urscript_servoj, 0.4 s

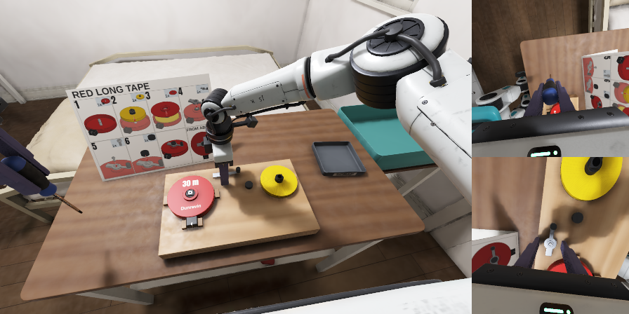R joints 98 3 -126 71 -69 60 -32, 510 -21 835, 1 0 -100, -100 -2 -1, 56. L joints 98 70 -81 113 99 -104 137, 396 336 1045, 0 0 -100, 100 5 0, 29. Torso joints 384. Base. Head -8 50. Camera 146 -11 1349, 64 -9 -77, -14 -99 0
servoj([1.7049, 0.0455, -2.2022, 1.2306, -1.1968, 1.0391, -0.5542]) # right
rq_move(143) # right
servoj([1.7042, 1.2155, -1.4108, 1.9649, 1.7296, -1.8156, 2.3967]) # left
rq_move(197) # left
set_torso([0.384])
set_base([0.000, 0.000, 0.0000])
set_head([-0.1399, 0.8724])

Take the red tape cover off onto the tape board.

servoj([1.7449, 0.0587, -2.1834, 1.2586, -1.1834, 1.0666, -0.5482]) # right
rq_move(213) # left
set_base([0.000, 0.000, -0.0004])
